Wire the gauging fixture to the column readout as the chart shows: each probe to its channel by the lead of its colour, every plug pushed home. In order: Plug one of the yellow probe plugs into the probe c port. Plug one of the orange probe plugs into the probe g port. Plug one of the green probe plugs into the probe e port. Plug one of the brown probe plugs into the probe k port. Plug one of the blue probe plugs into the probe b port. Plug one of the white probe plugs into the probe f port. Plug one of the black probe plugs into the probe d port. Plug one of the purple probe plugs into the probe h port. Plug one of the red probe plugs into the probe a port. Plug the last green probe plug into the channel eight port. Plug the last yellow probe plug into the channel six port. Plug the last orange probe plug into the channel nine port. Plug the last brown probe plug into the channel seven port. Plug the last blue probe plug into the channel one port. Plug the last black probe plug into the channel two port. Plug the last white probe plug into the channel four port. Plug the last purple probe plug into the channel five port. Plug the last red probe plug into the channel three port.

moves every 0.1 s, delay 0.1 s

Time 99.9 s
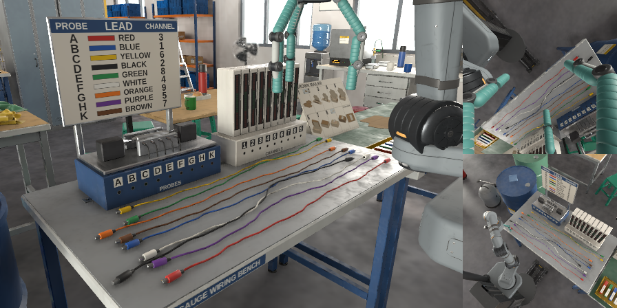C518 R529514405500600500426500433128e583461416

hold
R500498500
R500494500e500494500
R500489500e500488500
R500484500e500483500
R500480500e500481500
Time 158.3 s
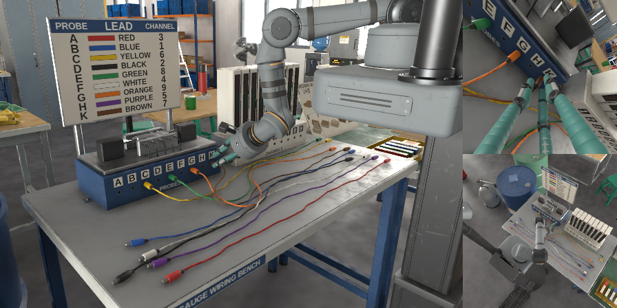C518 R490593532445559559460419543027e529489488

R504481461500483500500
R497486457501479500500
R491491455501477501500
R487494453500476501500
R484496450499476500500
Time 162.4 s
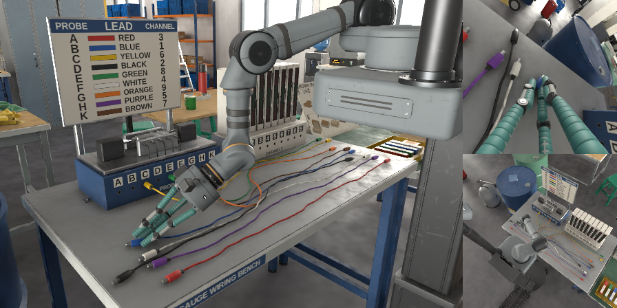C518 R448606437425559469445419478018e510503461

R500484501
R500478500
R500477499
R499486499
R499496500
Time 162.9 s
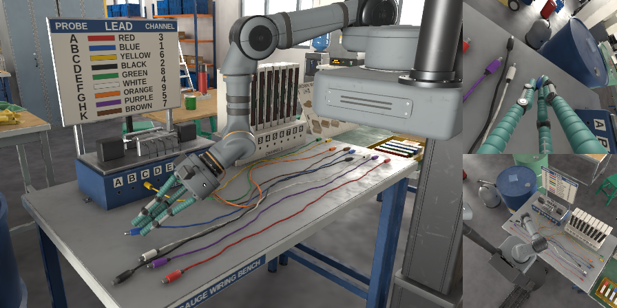C518 R447597437425559470445419478018e510494461

hold
hold
hold
hold
R497494504500502500500
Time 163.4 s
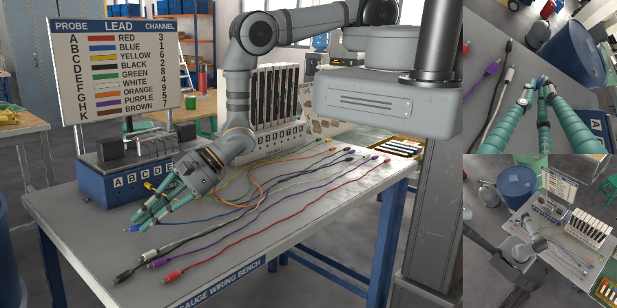C518 R447596437425559470445419478018e510493461

R494487509500506500500
R494485515500511500500
R494486519500516500500
R496488521500520500500
R497491521500522500500
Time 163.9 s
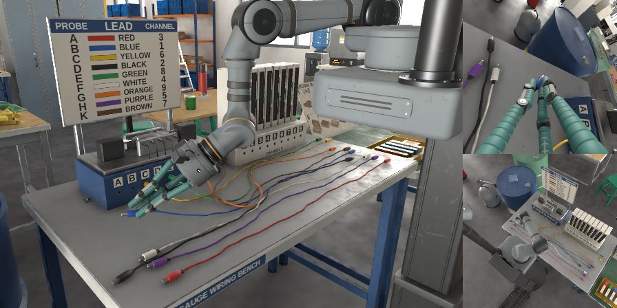C518 R444589444421559484442420489018e512487459

R499496522501523500500
R500498522501523500500
R501500522501523500500
R502502521500523500500
R502505521500523500500
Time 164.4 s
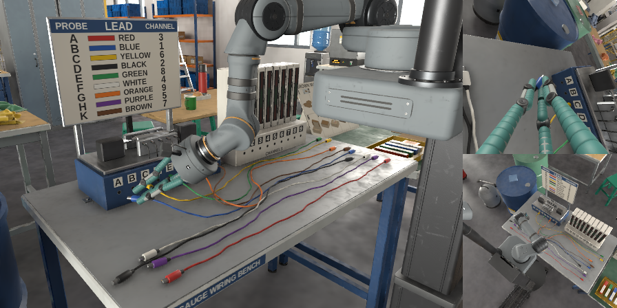C518 R444588456422560518442420514018e514485449

R501507522501523500500
R500509523501523500500
R499510524501523500500
R496510524500521500500
R493510524500518500500
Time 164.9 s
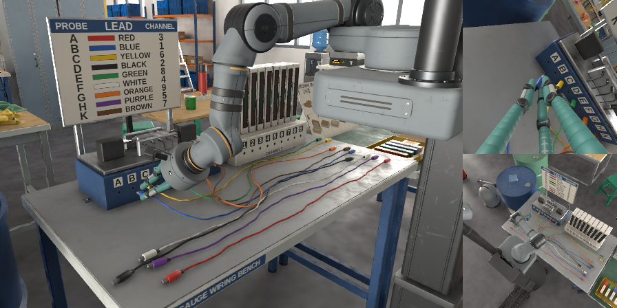C518 R444592469436560549453420537018e509490442

R489510524500512500500
R486508522500506500500
R488504518
R491502512
R495500506
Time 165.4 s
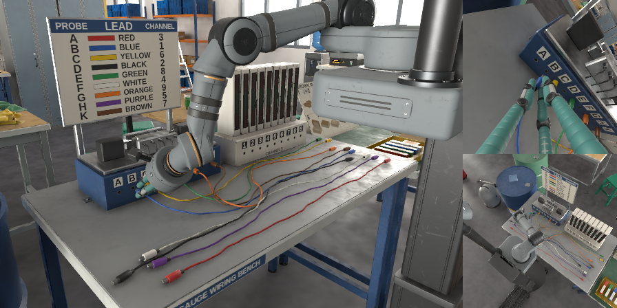C518 R438596480445560558459420544018e500496446

hold
hold
hold
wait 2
R497500502500501500500
R495500504
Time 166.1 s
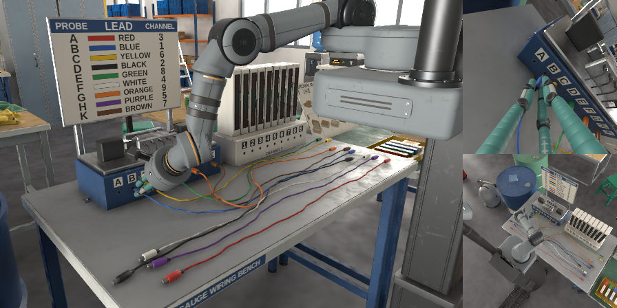C518 R437596481445560558459420544018e500497447

R495501504
R497501504
R497500504
R496499505
R495499506
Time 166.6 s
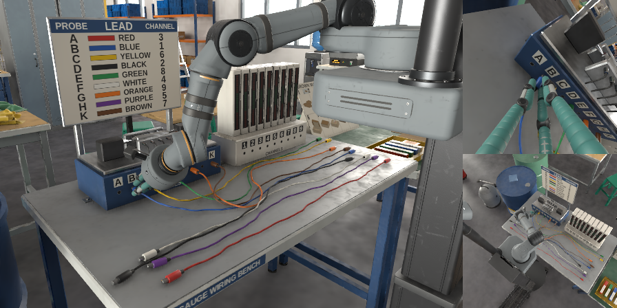C518 R435596484445560558459420544018e499497449

R493500508
R492500509
R491500510
hold
hold
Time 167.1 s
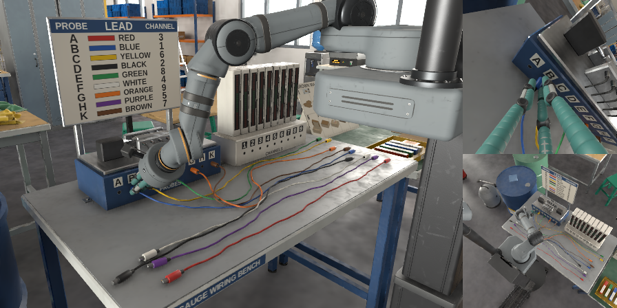C518 R434596485446561558458421545018e497497451

R498499503
R501499499
R502500499
hold
hold
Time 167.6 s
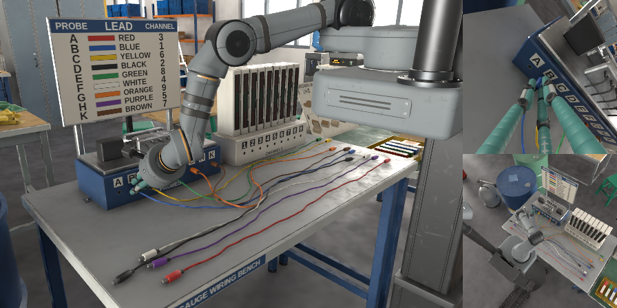C518 R434596485445560558460420544018e498498451

hold
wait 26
R501500500
R500500501500501500515
R499500501500501500509
hold
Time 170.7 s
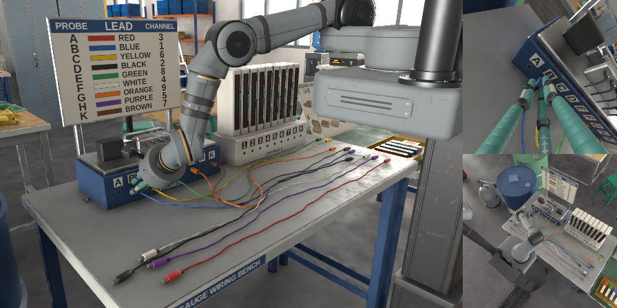C518 R434596486445560559460420544022e498498451

hold
R500498499
R505493494
R511487488500498500500
R516482482500493500500
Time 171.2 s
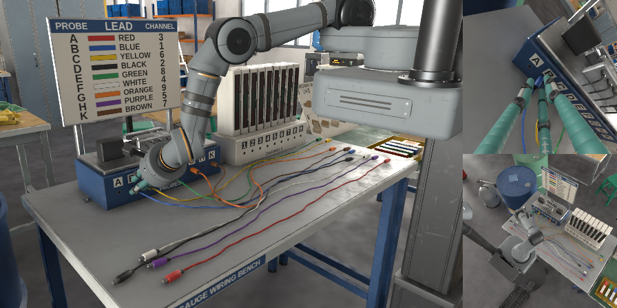C518 R435594484445560558460420544027e498496450

R519480479500488500500
R519483479500482500500
R517487479501478500500
R516491480501477500500
R514493480500477500500
